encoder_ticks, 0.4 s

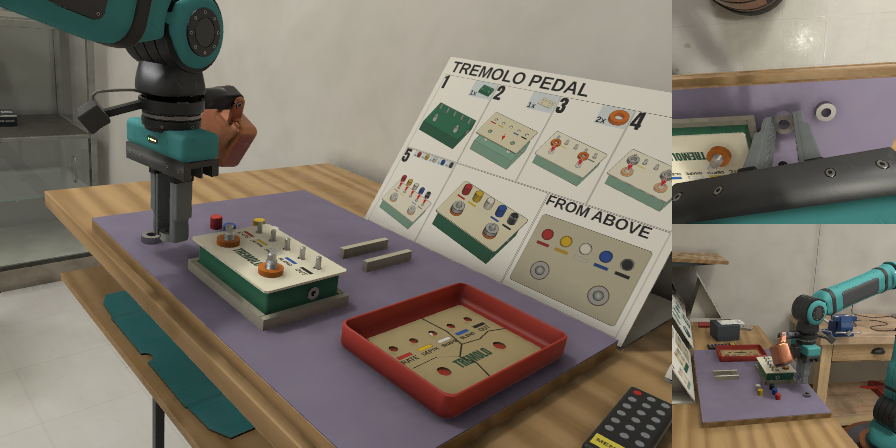R joints -28 -4 110 0 74 10, 543 257 56, 0 0 -100, -31 95 0, 22. Camera 354 -377 312, 52 78 -34, 85 -52 11
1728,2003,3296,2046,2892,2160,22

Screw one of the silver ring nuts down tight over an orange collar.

1786,1990,3260,2047,2939,1547,0
